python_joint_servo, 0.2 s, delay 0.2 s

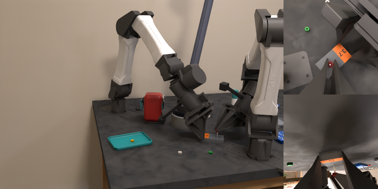R joints 82 14 119 11 68 -27, 72 113 17, -30 58 -76, -90 -45 1, 39. L joints 148 -10 146 66 119 -52, 48 160 49, 54 -24 -81, -44 -90 -2, 10. Camera 841 527 392, -72 -64 -27, -66 75 1
right.servo_j([1.433, 0.249, 2.082, 0.193, 1.188, -0.474])
right.gripper.move(0.039)
left.servo_j([2.592, -0.178, 2.557, 1.152, 2.078, -0.911])
left.gripper.move(0.010)

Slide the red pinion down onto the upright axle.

right.gripper.move(0.029)
left.servo_j([2.601, -0.179, 2.565, 1.147, 2.085, -0.911])
left.gripper.move(0.000)
